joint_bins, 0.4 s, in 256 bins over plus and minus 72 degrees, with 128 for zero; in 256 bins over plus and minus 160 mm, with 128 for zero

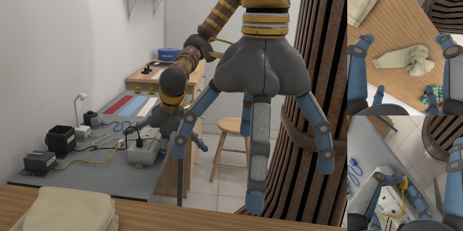R joints 1 35 -92 89 25 -112 -3, 402 98 31, 16 -40 -90, 0 91 -41, 28, tips 0 -24 179, 140 0 163, 0 24 179, -145 0 158. L joints 28 111 129 137 -76 -49 -73, 166 599 271, 0 0 -100, 0 -100 0, 195, tips 0 110 179, 110 0 179, 0 -110 179, -110 0 179. Torso joints 524. Camera 213 1013 484, 16 -92 -35, -98 -18 2

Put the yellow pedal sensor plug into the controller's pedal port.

128 128 128 127 128 129 127 36 128 128 128 126 128 130 128 128 128 128 128 128 128 128 128 128 128 128 128 255 128 128 128 128 128 128 128 128 128 128 128 128 128
